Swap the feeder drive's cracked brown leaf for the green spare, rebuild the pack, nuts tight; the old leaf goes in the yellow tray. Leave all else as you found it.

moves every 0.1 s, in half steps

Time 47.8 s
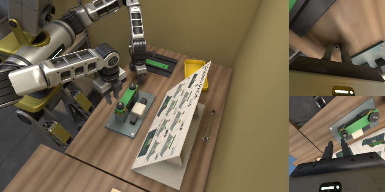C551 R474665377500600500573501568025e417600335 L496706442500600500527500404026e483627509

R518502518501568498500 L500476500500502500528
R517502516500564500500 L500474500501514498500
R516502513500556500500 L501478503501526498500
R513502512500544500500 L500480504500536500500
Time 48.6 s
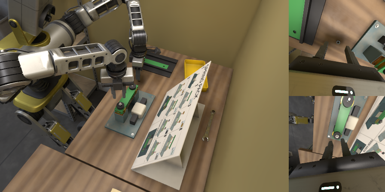C551 R479665382500600500599500512025e420596344 L497696444500600500479500402054e480625512

L504464510500574500500e491492511
L506458513502588501500e490490513
L507452516502598501500e490494515
L507452516500598500500e490498515
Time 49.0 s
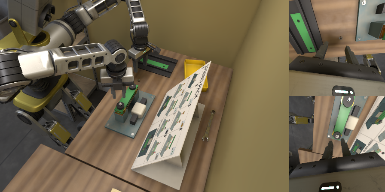C551 R479665382500600500599500512025e420595344 L498686446500600500425500434054e478624515

L507456516500592500500e490498513
L506460513500580500500
L504466510500570500500
L503472510500562500500
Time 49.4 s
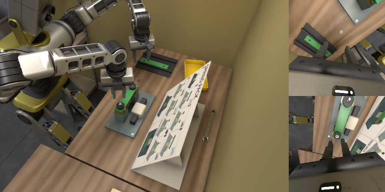C551 R479665382500600500599500512025e420596344 L499678449500600500401500483054e477624518

L503476508500554500500
L503478508502548501500
L503480508502542501500
L504482506500536500500
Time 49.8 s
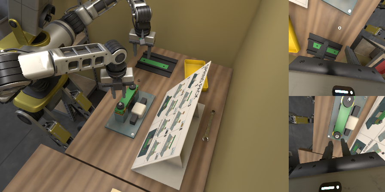C551 R479665382500600500599500512025e420596344 L500672451500600500403500526054e476624519

L502486505500530500500
L501492503500518500500
hold
hold
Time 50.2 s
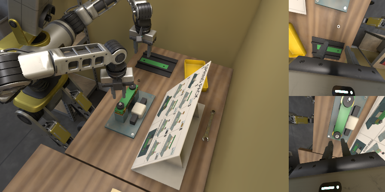C551 R479665382500600500599500512025e420596344 L500670452500600500408500540054e476624519

R500518500
R502536501
R502544501500498500500
R501544503
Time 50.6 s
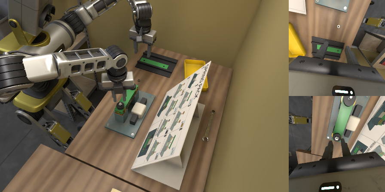C551 R479670382500600500599500512025e421597343 L500671452500600500408500540054e476624519

R500542500
R500536500
R500520500
R500506500500500500475
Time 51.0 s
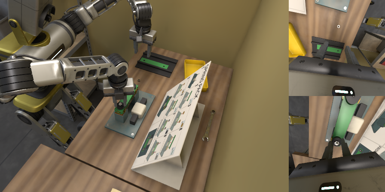C551 R479679382500600500599500513025e424600343 L500671452500600500408500540054e476624519

hold
hold
hold
R500500500500492500500
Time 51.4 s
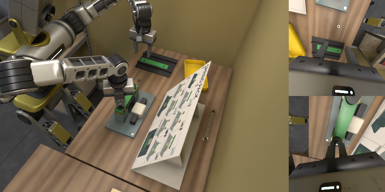C551 R479679382500600500599500513012e424600343 L500671452500600500408500540054e476624519

R500500500500454500500
R500500500500414500500
R500500500500394500500e507524477
R502500501502392501500
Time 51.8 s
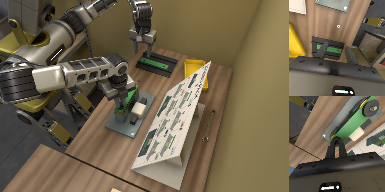C551 R479679382500600500579500562012e425603339 L500670452500600500408500540054e476624519

R502500501502392501500
R502500501501392498500
R502500501501392498500e505522483
R502500501502392501500
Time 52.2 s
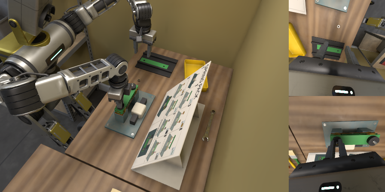C551 R479679382500600500509500600012e427609335 L500670452500600500408500540054e476624519

R502500501502392501500
R502500501503392499500
R502500501501392498500e505520489
R501500503500392500500
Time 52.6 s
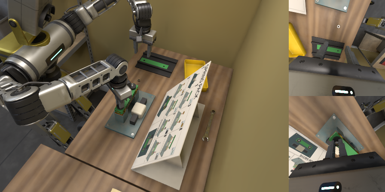C551 R479679382500600500434500575012e428615332 L500670452500600500408500540054e476624519

R501500503500390500500
R501500503502390501500
R501500503502392501500e503518493
R501500503502392501500
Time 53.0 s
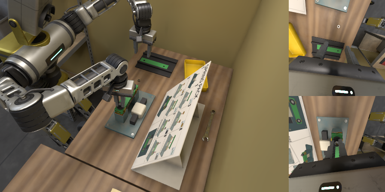C551 R479679382500600499400500503012e429619330 L500671452500600500408500540054e476624519

R501500503502392501500
R501500503502392501500
R499500502502392501500e504516495
R499500502502392501500
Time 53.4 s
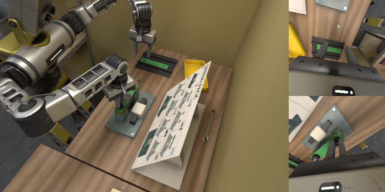C551 R479679382500600500429500430012e430623329 L500670452500600500408500540054e476624519

R499500502502392501500
R499500502500390500500
R499500502500390500500e502512496
R499500502502400501500 L500500500
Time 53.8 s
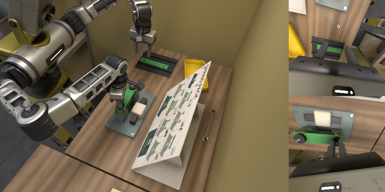C551 R479679382500600500503500400012e431627328 L500671452500600500408500540054e476624519

R499500502502438501500
R499500502500476500500
hold
hold
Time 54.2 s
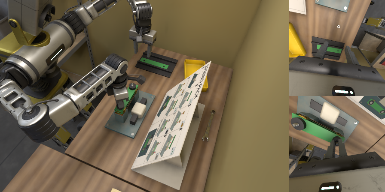C551 R479679382500600500531500405012e432628328 L500671452500600500408500540054e476624519

R500500500500502500514
R500500500500502500509
hold
R500500500
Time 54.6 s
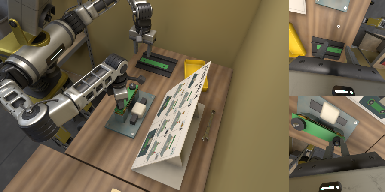C551 R479679382500600500530500405021e432628328 L500671452500600500408500540054e476624519

R500500500500508500500
R500500500500548500500
R500500500500590500500
R500500500500612500500e496480505
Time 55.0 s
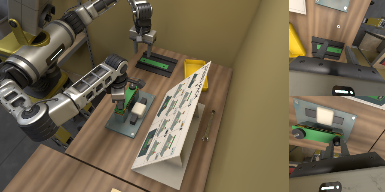C551 R479679382500600500496500400021e431627328 L500671452500600500408500540054e476624519

R500500500500616500500
R500498500500616500500
R500500500500616500500
R500500500500616500500e493476506
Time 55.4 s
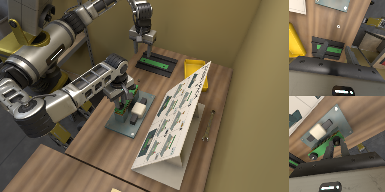C551 R479679382500600500421500439021e430623329 L500671452500600500408500540054e476624519

R500500500500616500500 Le497494501
R500498500500616500500
R500500500500616500500
R500500500500616500500
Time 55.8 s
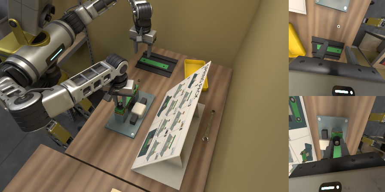C551 R479679382500600500402500521021e429618331 L500670452500600500408500540054e476624519

R500500500500616500500e494474510
R500500500498616499500
R500500500498616499500
R500500500500616500500
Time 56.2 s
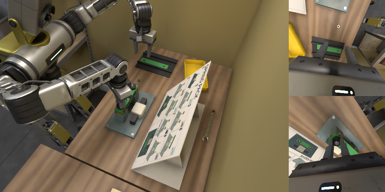C551 R479679382500600500454500589021e428613333 L500671452500600500408500540054e476623519

R500500500500616500500e491472516
R500500500500616500500
R500498500500616500500
R500498500500616500500
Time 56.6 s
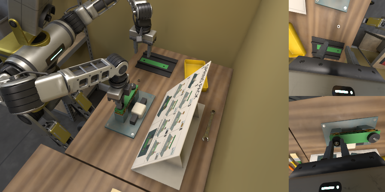C551 R479679382500600500538500592021e426607336 L500671452500600500408500540054e476624519

R500500500500616500500e490468524
R500500500500616500500
R500500500500616500500
R500500500500616500500
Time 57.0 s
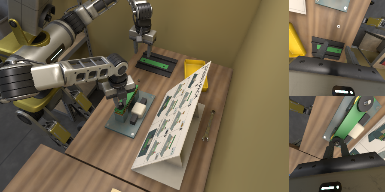C551 R479679382500600500595500530021e424601341 L500671452500600500408500540054e476624519

R500500500500608500500
R500500500499568502500
R500500500499524502479
hold
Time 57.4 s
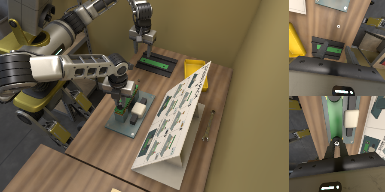C551 R479679382499600500598501478012e423597346 L500671452500600500408500540054e476624519

hold
hold
R500500500501492498500
R500500500501452498500
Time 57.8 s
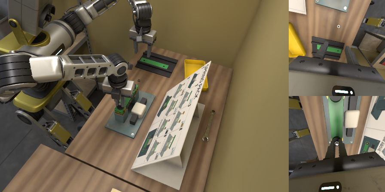C551 R479679382500600500599500485012e423598345 L500671452500600500408500540054e476624519

R500500500500408500500
R500500500500388500500
R500500500500384500500e508526475
R500500500500384500500
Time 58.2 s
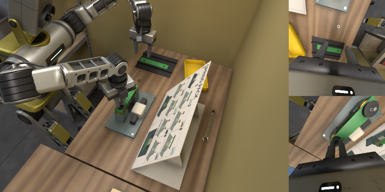C551 R479679382500600500578500563012e425603340 L500670452500600500408500540054e476624519

R502500501500384500500
R502500501502384501500
R502500501502384501500
R502500501503384499500e506524485
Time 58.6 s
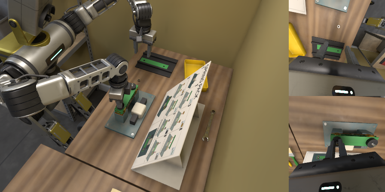C551 R479679382499600500502500600012e427610335 L500670452500600500408500540054e476624519

R502500501501384498500
R502500501501384498500
R502500501502384501500
R501500503502384501500
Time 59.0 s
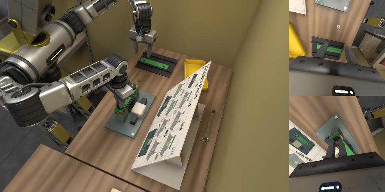C551 R479678382500600500424500565012e428615332 L500670452500600500408500540054e476624519

R501500503500384500500e506520491
R501500503500384500500
R501500503502384501500
R501500503502384501500e503518493
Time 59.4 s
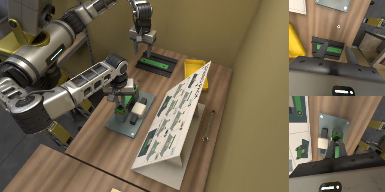C551 R479678382500600499401500484012e430620330 L500670452500600500408500540054e476624519

R501500503502384501500
R501500503502384501500
R499500502502384501500
R499500502502384501500e505516498
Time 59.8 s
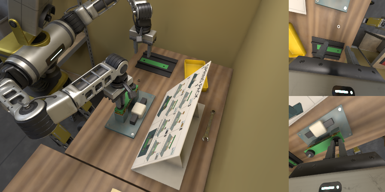C551 R479678382500600500448500414012e431625329 L500671452500600500408500540054e476624519

R499500502500384500500
R499500502500384500500
R499500502502390501500
R499500502502432501500
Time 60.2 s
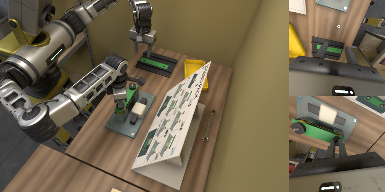C551 R479678382500600500520500402012e432629328 L500671452500600500408500540054e476624519

R499500502500476500500
hold
hold
R499500502500500500514
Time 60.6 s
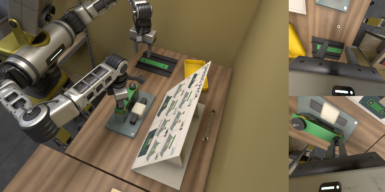C551 R479678382500600500530500405012e432629328 L500671452500600500408500540054e476624519

R500500500500500500509
R500500500
hold
R500500500500508500500
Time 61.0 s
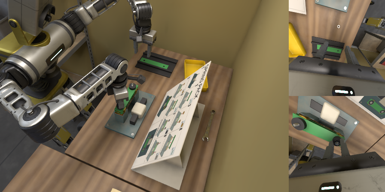C551 R479678382500600500530500405021e432629328 L500671452500600500408500540054e476624519

R500500500500548500500e497484503
R500500500500592500500
R500500500500612500500
R500500500500616500500
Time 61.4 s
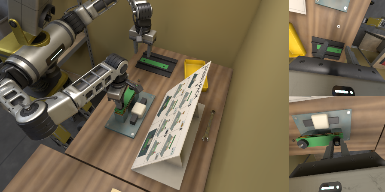C551 R479678382500600500464500407021e431626329 L500671452500600500408500540054e476624519

R500500500500616500500
R500500500500616500500e494478504
R500500500500616500500
R500498500500616500500
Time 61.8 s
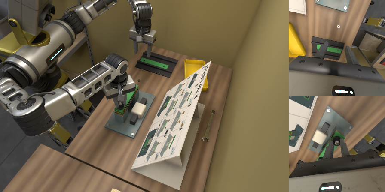C551 R479678382500600500405500468021e430622329 L500670452500600500408500540054e476623519

R500500500500616500500e493478506
R500500500500618500500
R500500500500616500500
R500500500500616500500e492474510
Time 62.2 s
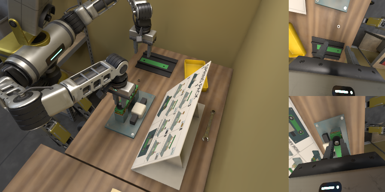C551 R479678382500600500414500552021e429618331 L500671452500600500408500540054e476624519

R500500500498616499500
R500498500498616499500
R500500500500616500500
R500500500500616500500
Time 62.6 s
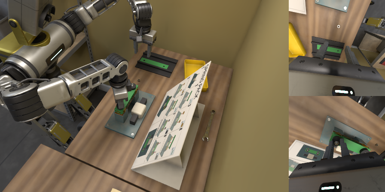C551 R479678382500600500485500599021e427612333 L500671452500600500408500540054e476624519

R500500500500616500500e491470516
R500500500500616500500
R500500500500616500500
R500500500500616500500
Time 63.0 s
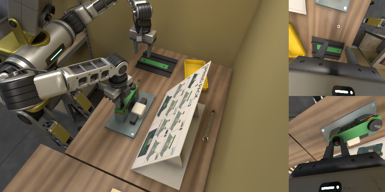C551 R479678382500600500566500575021e426606337 L500671452500600500408500540054e476623519

R500498500500616500500e489468526
R500500500500616500500
R500500500500616500500
R500500500499608502500
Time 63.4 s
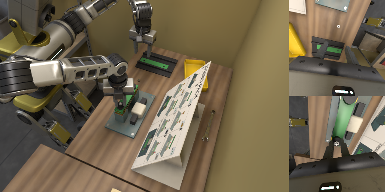C551 R479678382500600500600500498021e424600343 L500671452500600500408500540054e476624519

R500500500499568502500
R500500500500524500479
hold
hold
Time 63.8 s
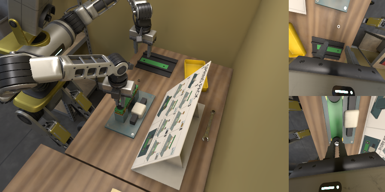C551 R479678383500600500598500478012e423598345 L500671452500600500408500540054e476624519

hold
R501500498500492500500
R501500498500452500500
R501500498500408500500
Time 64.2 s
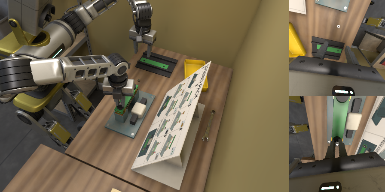C551 R479678383499600500600501503012e424599344 L500671452500600500408500540054e476624519

R501498498500388500500
R501498498501384498500e507524477
R501498498501384498500
R503500499501384498500
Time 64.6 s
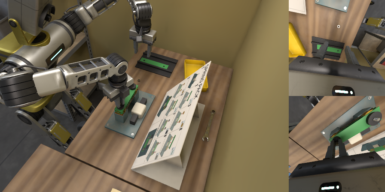C551 R479678382500600500562500578012e425605338 L500670452500600500408500540054e476623519

R503500499500384500500
R503500499501384498500
R502500501501384498500
R502500501500384500500e507524488
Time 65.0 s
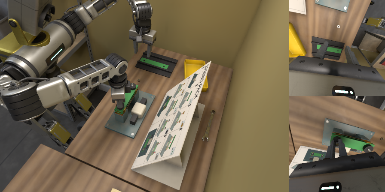C551 R479678382500600500480500598012e427612333 L500670452500600500408500540054e476624519

R504500502502384501500
R504500502502384501500
R503500503503384499500e506520491
R503500503503384499500
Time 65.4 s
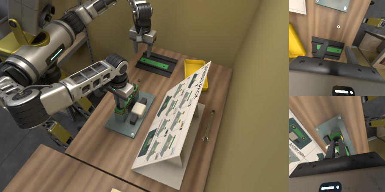C551 R479678382499600499412500548012e429617331 L500670452500600500408500540054e476624519

R501500503503384499500
R501500503503382499500
R501500503502382501500
R500500504500384500500e505516498
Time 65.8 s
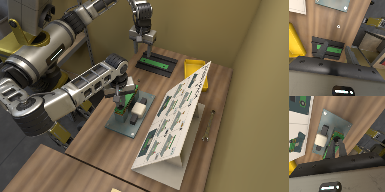C551 R479678382500600500407500463012e430622329 L500671452500600500408500540054e476624519

R500500504500384500500
R498500504502384501500
R498500504502384501500e504516495
R499500502502384501500
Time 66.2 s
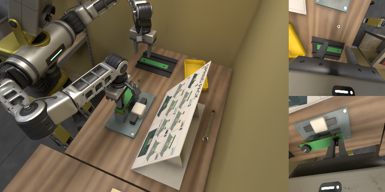C551 R479678382500600500468500405012e431625329 L500670452500600500408500540054e476624519

R499500502502382501500
R499500502500390500500
R497500501500432500500
hold
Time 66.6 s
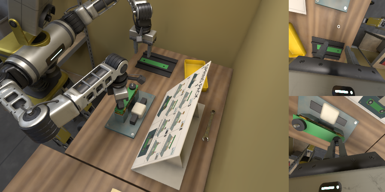C551 R479678382500600500530500405012e432629328 L500671452500600500408500540054e476624519

hold
hold
R497500501500500500514
R497500501500500500509
R500500500
